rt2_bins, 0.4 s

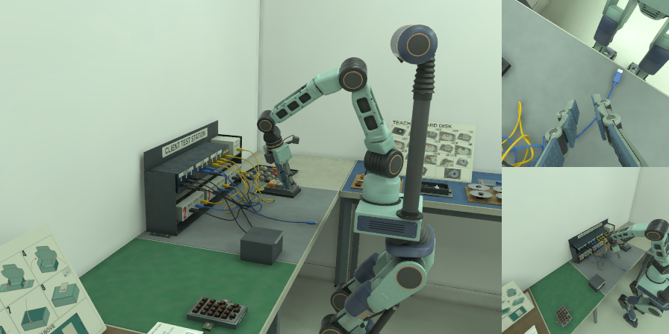R 374 25 944, -24 -29 -93, -77 64 0, 25. Base. Camera -86 1823 1536, 31 -91 -27, -94 -33 2

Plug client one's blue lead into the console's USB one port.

0 83 136 93 129 128 34 209 128 128 128
